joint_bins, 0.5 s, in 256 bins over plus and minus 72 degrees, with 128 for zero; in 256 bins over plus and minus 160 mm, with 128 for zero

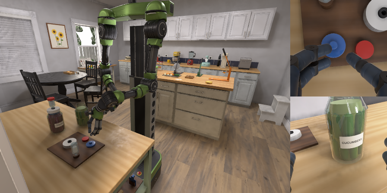R joints -71 -28 88 -101 -57 -143, 355 -120 944, 89 -42 -17, -43 -90 0, 126, tips 0 -75 146, 12 74 147, -12 74 147. L joints -10 2 92 41 -73 77, 556 67 945, 42 -6 -91, -15 -99 0, 21, tips 0 20 145, 12 -18 146, -12 -18 146. Torso joints 793. Base. Camera 998 704 1438, -80 -49 -35, -52 85 1

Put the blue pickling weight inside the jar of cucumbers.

131 128 128 128 128 128 255 128 128 128 128 128 128 128 128 128 128 128 128 128 128 128 43 128 128 128 128 128 128 128 128 128 128 128 128 128
